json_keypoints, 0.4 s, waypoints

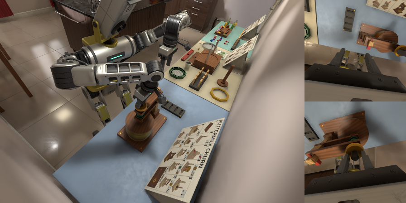R 429 -82 1062, -20 -5 -98, 22 -98 0, 36. L 362 134 1141, 1 0 -100, 23 -97 0, 60. Base. Camera 749 -394 1581, -42 52 -74, 68 72 12
{"right": {"points": [453.0, -75.8, 1179.9, 422.7, -54.4, 1062.4, 434.9, -109.0, 1062.6]}, "left": {"points": [360.8, 133.5, 1260.8, 371.0, 94.9, 1140.7, 352.6, 173.1, 1140.9]}, "base": [0.0, 0.0, 0.000]}

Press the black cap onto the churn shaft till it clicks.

{"right": {"points": [454.2, -74.8, 1191.0, 424.2, -53.9, 1073.4, 436.1, -107.6, 1073.7]}, "left": {"points": [360.2, 133.3, 1261.3, 370.4, 94.8, 1141.2, 352.1, 173.0, 1141.4]}, "base": [-0.1, 0.0, 0.000]}
